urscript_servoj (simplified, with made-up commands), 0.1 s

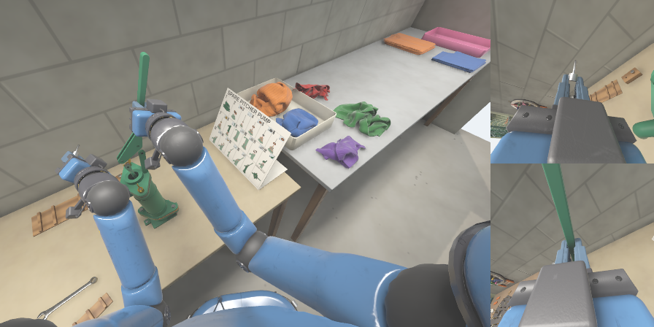R joints -45 35 118 -11 -73 32, 557 204 484, 81 56 -16, 45 -77 -45, 13. L joints 9 4 142 -39 -71 -48, 504 414 376, 69 70 -15, 16 -35 -92, 14. Torso joints 585. Base. Camera 107 -8 786, 63 -7 -78, -11 -99 0
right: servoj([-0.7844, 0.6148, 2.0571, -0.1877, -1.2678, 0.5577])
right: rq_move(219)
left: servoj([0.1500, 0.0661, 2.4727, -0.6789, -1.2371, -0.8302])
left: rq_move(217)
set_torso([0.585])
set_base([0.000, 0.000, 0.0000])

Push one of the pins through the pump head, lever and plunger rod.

right: servoj([-0.7851, 0.6137, 2.0604, -0.1880, -1.2650, 0.5590])
right: rq_move(255)
left: servoj([-0.0742, -0.0013, 2.4586, -1.0631, -1.3273, -0.7916])
left: rq_move(229)
set_base([0.000, 0.000, 0.0001])
